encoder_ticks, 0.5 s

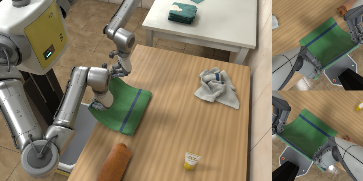R joints 55 52 -66 144 78 -91 103, 348 -99 136, -70 9 -70, 71 0 -71, 0, tips 17 43 135, 26 54 136, 5 54 135, -11 51 131. L joints 96 50 -110 140 82 -54 102, 358 83 136, -71 0 -71, -70 9 71, 0, tips 17 -42 135, 26 -54 136, 2 -52 134, -11 -49 131. Torso joints 734. Base. Camera 742 -630 990, -22 59 -78, 95 31 -3
2676,2636,1296,3681,2939,1009,3216,0,17,43,135,26,54,136,5,54,135,-11,51,131,3138,2619,796,3644,2980,1438,3206,0,17,-42,135,26,-54,136,2,-52,134,-11,-49,131,734,0,0,2048

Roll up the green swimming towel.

2582,2608,1197,3683,2701,1016,3224,0,24,87,110,18,29,123,5,41,128,-11,52,131,3016,2585,742,3647,2708,1405,3337,0,23,-85,110,18,-29,122,5,-42,128,-11,-52,132,734,0,0,2048
